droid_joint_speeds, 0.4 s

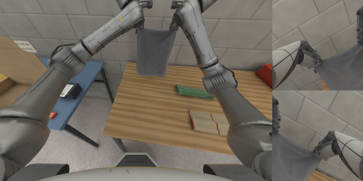R joints 64 35 -19 106 23 -98 49, 757 -212 396, 43 9 -90, 90 -15 41, 0, tips 18 47 133, 26 53 135, 4 55 137, -11 51 131. L joints 81 27 -45 92 32 -81 62, 783 -30 398, 40 -20 -90, -90 10 -42, 0, tips 18 -49 134, 25 -56 136, 6 -59 135, -11 -51 131. Torso joints 657. Base. Head 0 49. Camera 135 -1 553, 66 0 -75, 0 -100 0

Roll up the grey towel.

[0.02, -0.02, -0.02, -0.04, -0.01, 0.02, 0.00, 1.00, 0.000, 0.000, 0.000, 0.000, 0.000, 0.000, 0.000, 0.000, 0.000, 0.000, 0.000, 0.000, 0.00, 0.00, 0.00, -0.02, 0.00, 0.00, 0.00, 1.00, 0.000, 0.000, 0.000, 0.000, 0.000, 0.000, 0.000, 0.000, 0.000, 0.000, 0.000, 0.000, 0.000, -0.005, 0.000, -0.006, 0.00, 0.00]
